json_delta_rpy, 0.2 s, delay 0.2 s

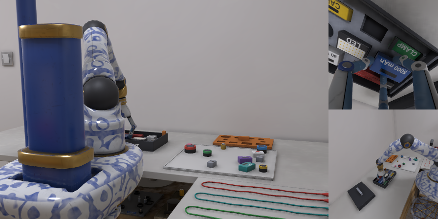R 572 177 39, 10 -4 -99, 2 100 -4, 50, tips 0 -32 146, 28 17 147, -29 17 147. Base. Camera -862 -522 401, 93 32 -15, 33 -94 -1

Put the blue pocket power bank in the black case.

{"arm": {"grip": 0.38, "thumb": {"thumb_x": 0.0, "thumb_y": -2.9, "thumb_z": 0.1}, "index": {"index_x": 1.4, "index_y": 0.7, "index_z": 0.0}, "middle": {"middle_x": -2.3, "middle_y": 1.5, "middle_z": 0.2}}}
